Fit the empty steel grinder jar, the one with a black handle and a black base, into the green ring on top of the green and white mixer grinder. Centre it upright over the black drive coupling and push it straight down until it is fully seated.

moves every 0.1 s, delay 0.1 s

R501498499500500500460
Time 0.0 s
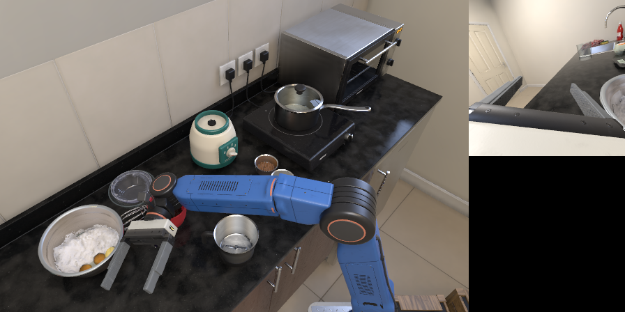C545 R435696335476507403413543525128

R504493501502500503460
R509486504506499507460
R519478509512498514460
R527474515519496520461
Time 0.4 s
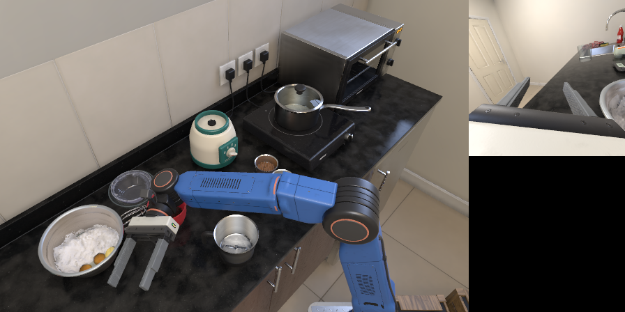C545 R437693336476511403410536526088

R533473519523494525500
R536478522525493527500
R536485522526492527500
R536489523527490526500
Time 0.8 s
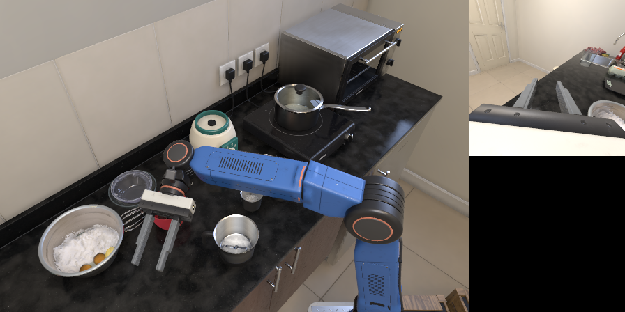C545 R450685344476533408403495523050

R535493523527489525500
R535496523527487525500
R536499523527486524500
R535501523528485522500
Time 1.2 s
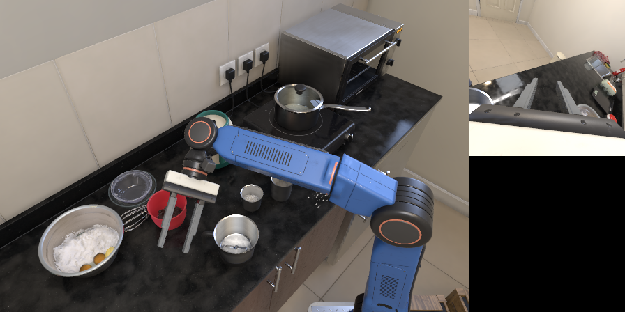C545 R464683354474556421410456499050

R535502524529484520500
R534503524529483519500
R535504525529482518500
R536504526530481516500
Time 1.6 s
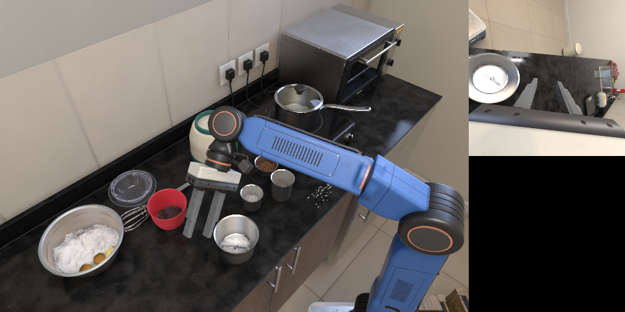C545 R480685366470577443433441455050

R537504527531481514500
R539505528531480512500
R541505529531480510500
R543505531530480508500
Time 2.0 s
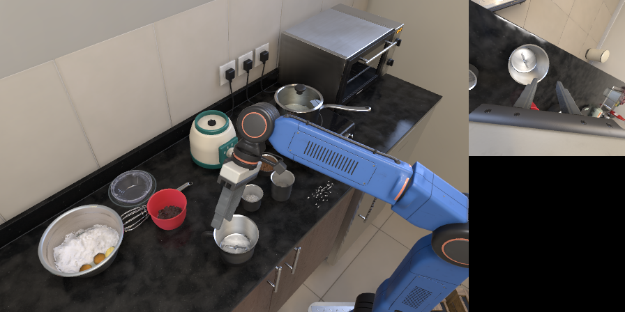C545 R495687377467590470461458418050

R539503528526483505500
R532502522519487502500
R521501514512493501500
R512500507
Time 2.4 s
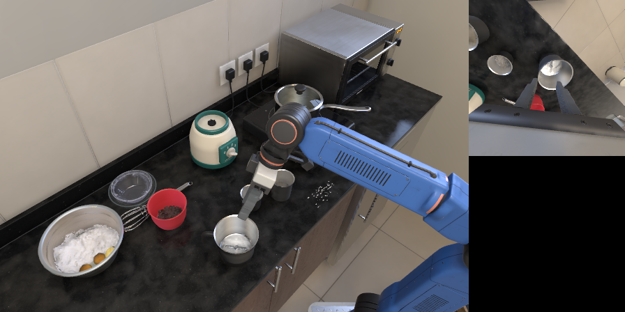C545 R507688386466593488479480404050

R505499502
hold
hold
hold
hold
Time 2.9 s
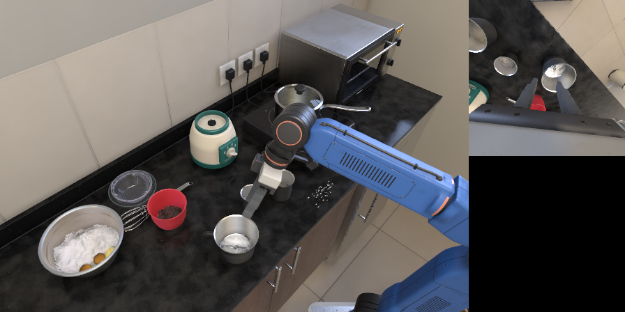C545 R509689388466594490480483404050

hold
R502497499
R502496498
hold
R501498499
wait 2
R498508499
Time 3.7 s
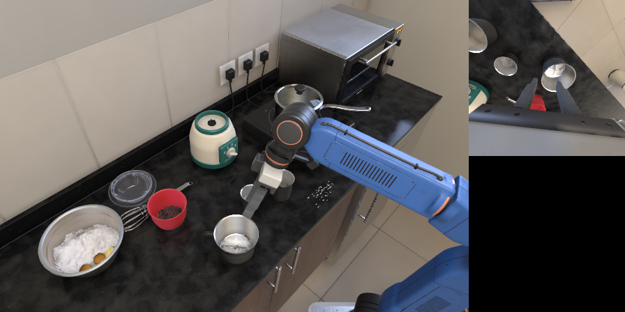C545 R509688387466594490480483404050

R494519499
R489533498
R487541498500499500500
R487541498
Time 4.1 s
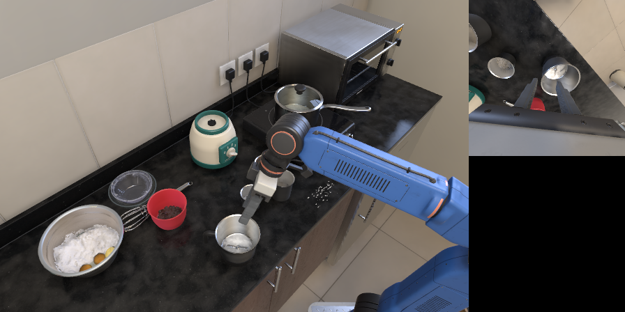C545 R505701387466594490480483403050

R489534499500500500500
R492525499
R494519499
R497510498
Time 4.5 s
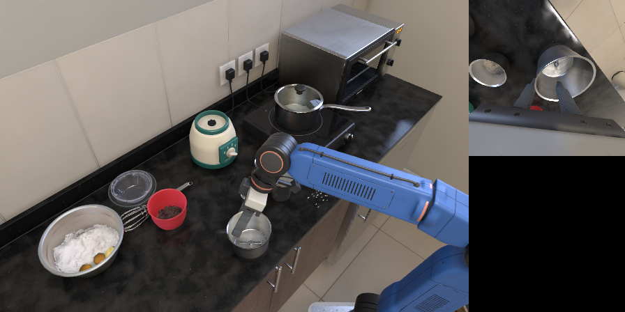C545 R501712387467594490480483403050

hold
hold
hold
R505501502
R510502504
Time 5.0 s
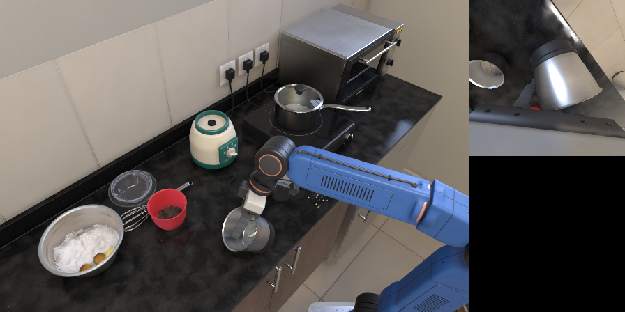C545 R501713387467594490481482403051

R514502505
R515500506
R516498505
R516498505
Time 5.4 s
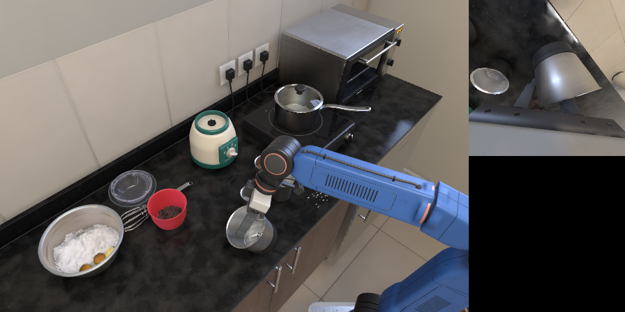C545 R505714389466594490481482404050

R515499505
R513499504
R510499503
R506499501
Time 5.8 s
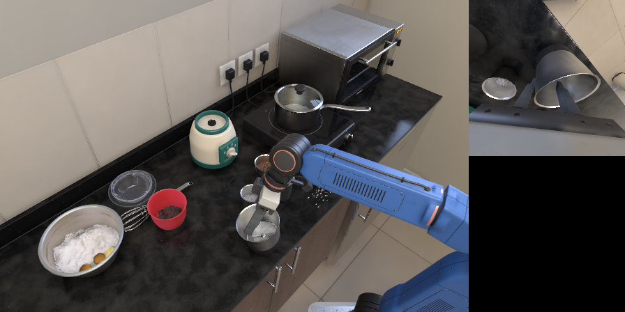C545 R511715391466594490481482404050

hold
R501499500
hold
hold
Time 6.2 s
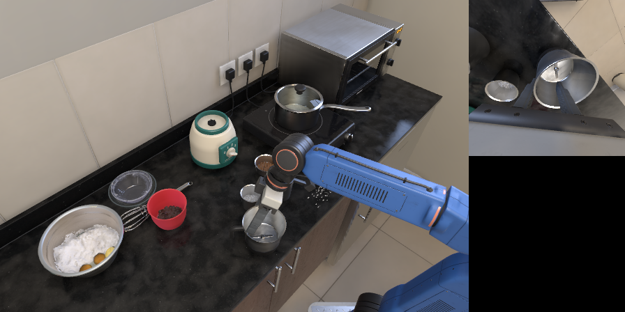C545 R512715392467594490480482404050

hold
R506497501500502500500
R512497504500504500500
R516496506501506500500
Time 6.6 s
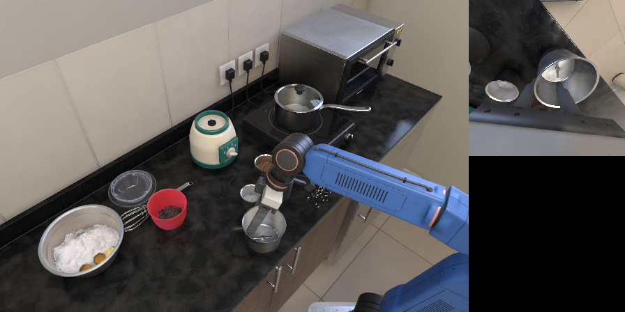C545 R513715392467594490480482404050

R516497506501507500500
R515497506500506500500
R513497505500504500500
R509498504500503500500
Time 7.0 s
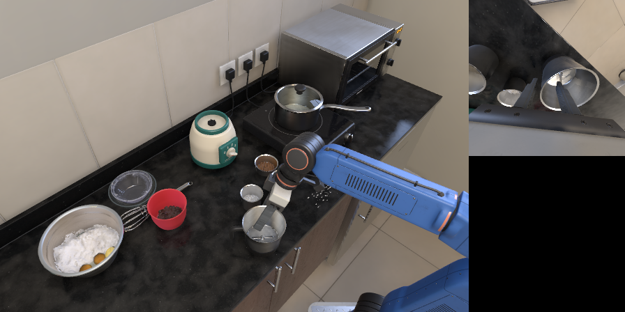C545 R519714395466594493471482406050

R506498501
R503498500
hold
hold
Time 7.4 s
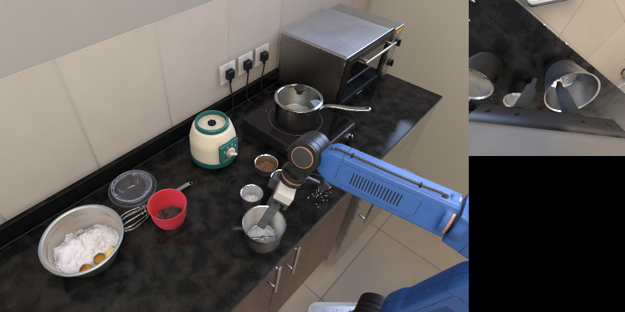C545 R521714396465594494469482407050

hold
R501498500500500500460
R501498500500500500460
R501498499500500500460
hold
R501498499501500500471
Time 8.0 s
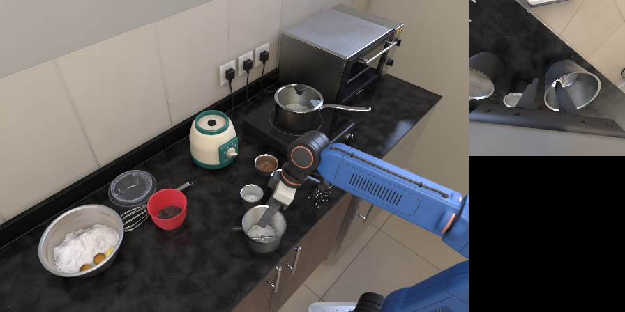C545 R521714396466594494469482407014

hold
hold
hold
hold
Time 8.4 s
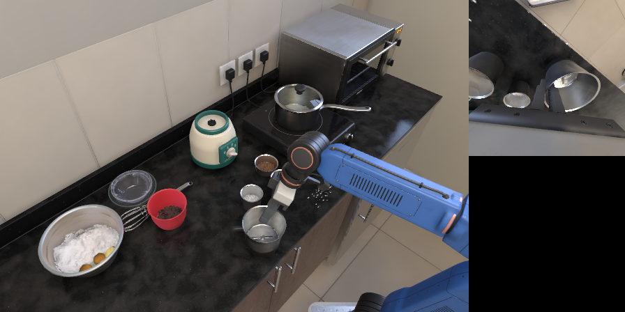C545 R521714396466594495469483406008

hold
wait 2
R501489500
R501477500
R500461500499501501500
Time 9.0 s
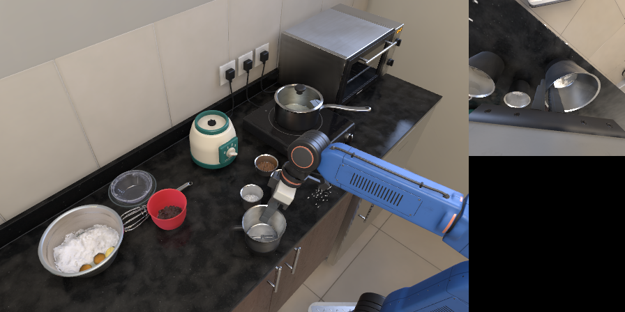C545 R521712396466594495469484406008

R500450501499502501500
R499443504500504501500
R497442508500505500500
R495443514499505500500
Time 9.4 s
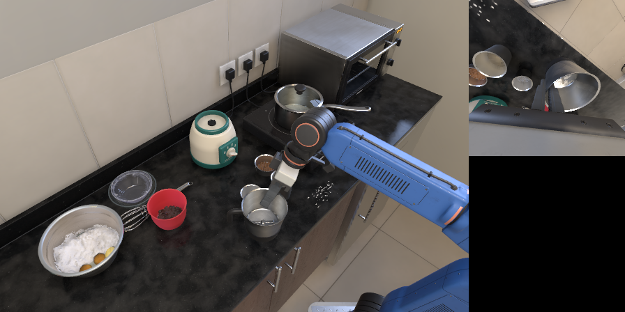C545 R521693397465594496466484408008

R493445520499506500500
R490450527500506501500
R488454532500506501500
R486461539500507501500
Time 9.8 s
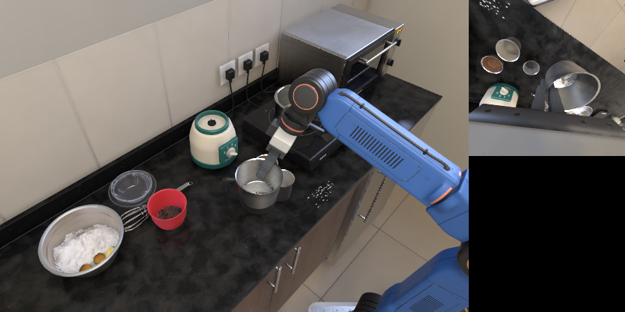C545 R516670408465594499458483411008

R484467544500507500500
R482475548500507500500
R481481551500507501500
R481488552501507501500
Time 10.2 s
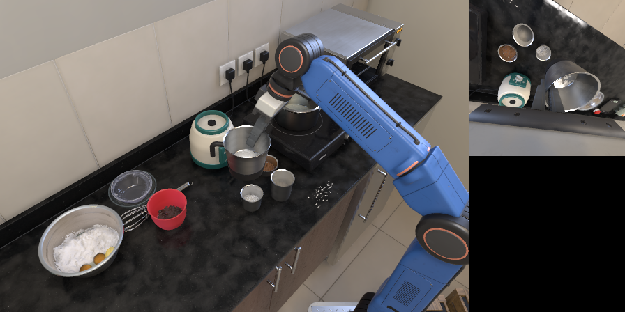C545 R510660425466594501450483415008

R481492552501507501500
R480496552500507500500
R480497553500507501500
R480498553500506501500
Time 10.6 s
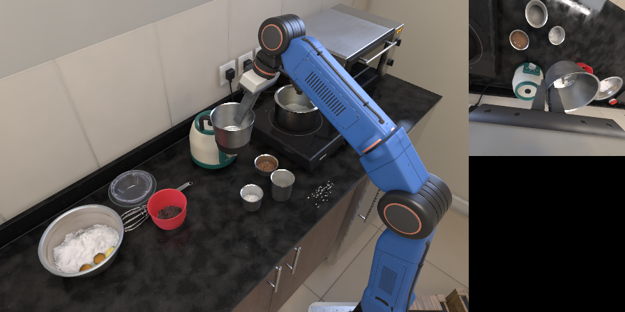C545 R501658449466594506441483421008

R481498553501506501500
R481498552501506500500
R481499550500505501500
R484501545500504501500
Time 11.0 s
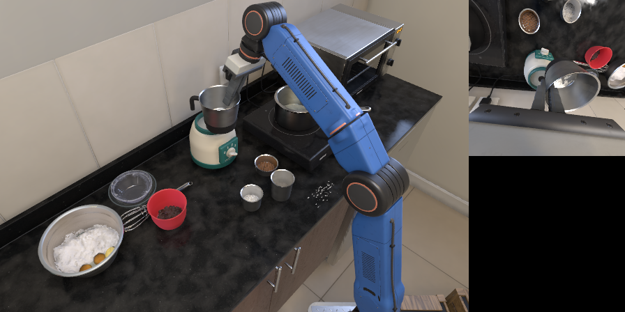C545 R493658471467594509435484426008

R486504539500503501500
R489506530
R491509524500501501500
R495510514
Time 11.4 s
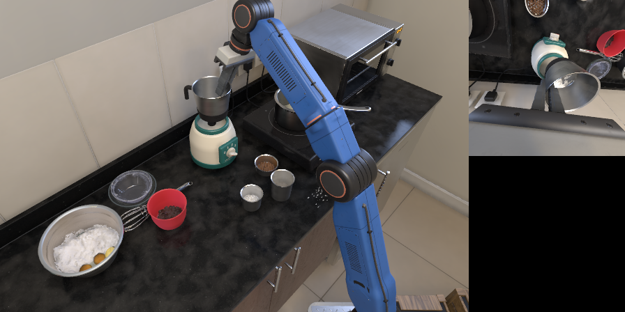C545 R488662485467594510433483428008

R498510506
R500507501
R501505500
R501503499500501500500
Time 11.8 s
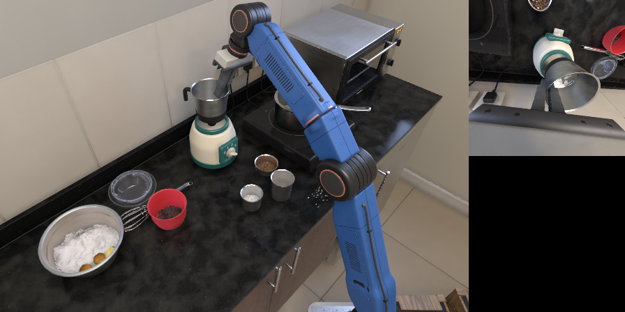C545 R487667487466594510433483428008

R501500498
R501498498
hold
hold
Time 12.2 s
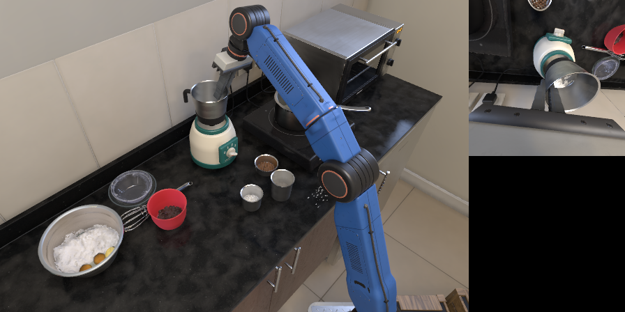C545 R487668487467594510432484429008

hold
hold
hold
R501496498
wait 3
R501500501499500501500
R500504502
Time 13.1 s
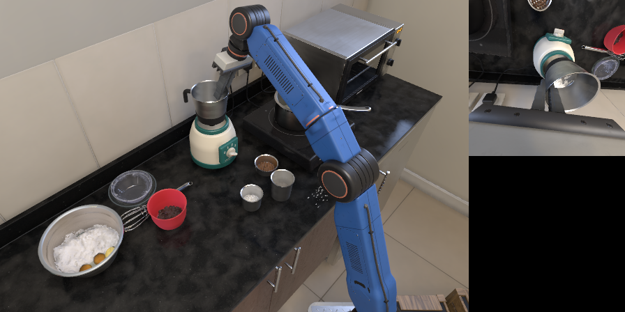C545 R487667487467594510432484429008

R500508502
R501509499
R502510499
R502511499
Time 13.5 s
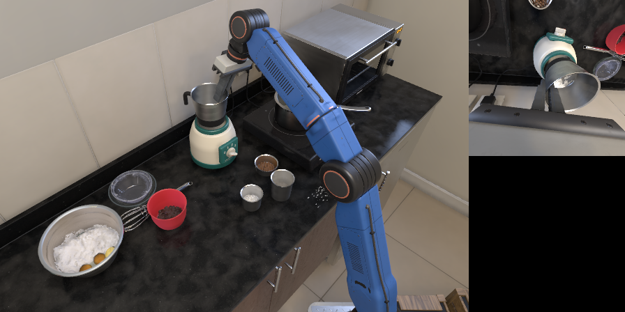C545 R486671488466594510432483429008

R500511499
R500509498
R500505498
hold
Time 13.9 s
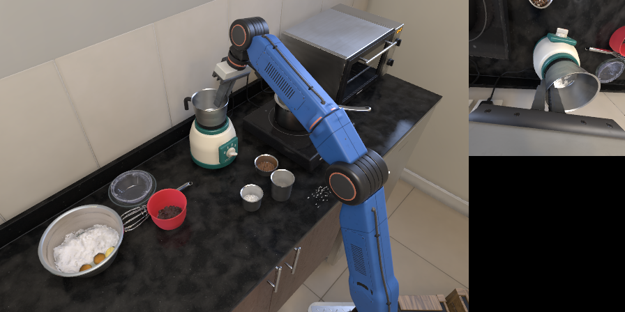C545 R487676488466594510432483429008

hold
R500502500500500500540
R500501500500500500540
R500500500500500500540
R500500500500500500540
R500499500500500500540
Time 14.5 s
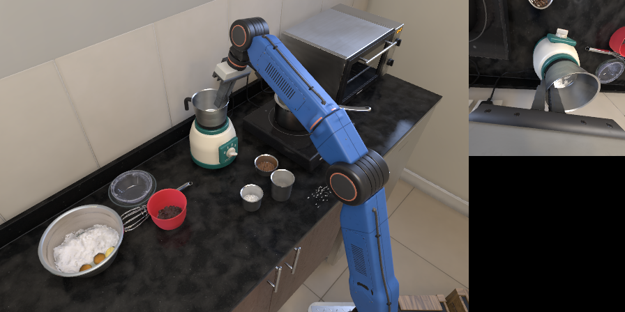C545 R487676488467594510432483429008

R501496499500500501519
R504489498
R507481497
R512469496
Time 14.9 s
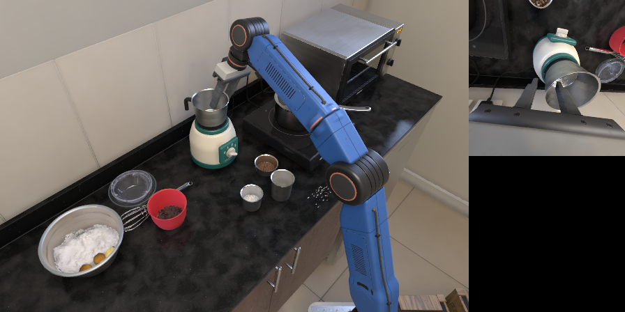C545 R487676488466593510432483429048

R516460493501500501500
R522457487502500502500
R527459481502500502500
R530466477502500502500
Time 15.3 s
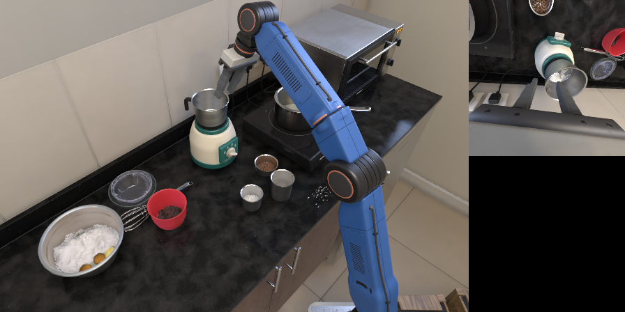C545 R494660484464593511432483428050

R529474475
R524481478
R517487485
R509493493500500500500
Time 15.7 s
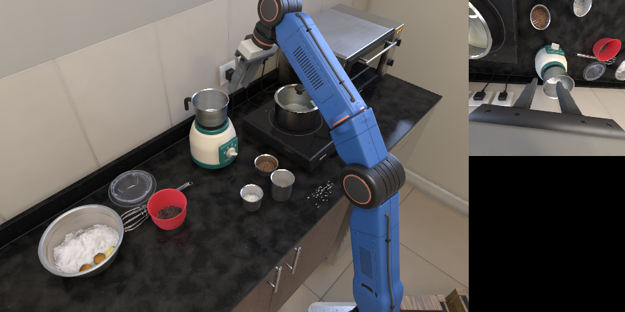C545 R503651476463592513433483428050

R504496496
hold
hold
hold
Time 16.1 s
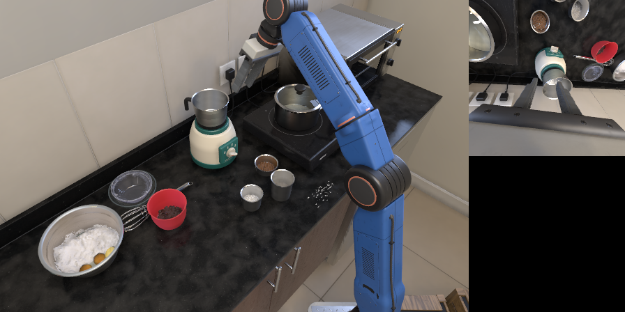C545 R505650474463592513433483428050

hold
hold
hold
hold
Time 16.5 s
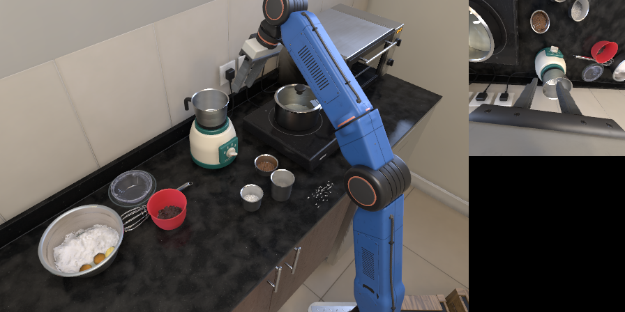C545 R505650474463592513433483428050

hold
hold
hold
hold
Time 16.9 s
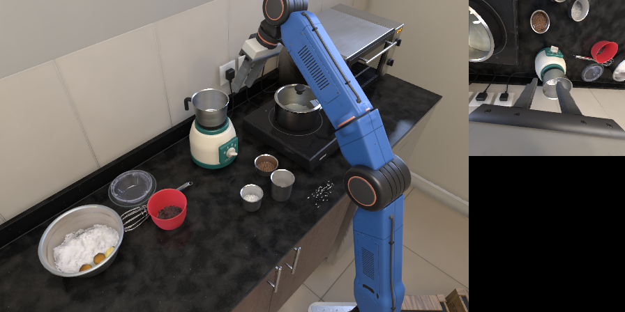C545 R505650474463592513433483428050

done
